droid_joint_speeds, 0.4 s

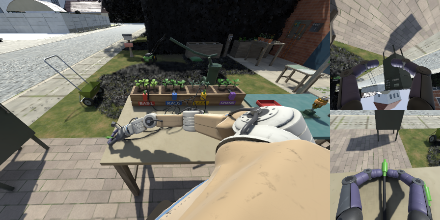R joints 46 28 -61 74 -22 -16 145, 586 -116 813, 65 52 -56, 62 -78 0, 8, tips 0 -14 129, 0 11 130. L joints 47 122 -60 123 -36 4 10, 307 566 990, 57 3 -82, 7 99 8, 25, tips 0 21 130, 0 -20 130. Torso joints 483. Base. Head -46 40. Camera 81 -59 1362, 53 -55 -64, -72 -70 0

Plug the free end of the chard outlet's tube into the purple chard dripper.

[0.09, 0.08, 0.00, 0.18, -0.12, -0.10, 0.15, 1.00, 0.000, -0.017, 0.011, 0.000, 0.025, 0.019, 0.00, 0.00, -0.01, 0.00, 0.00, 0.00, 0.00, 0.81, 0.000, 0.000, 0.000, 0.000, 0.000, 0.000, 0.002, 0.000, 0.000, 0.000, 0.00, 0.00]
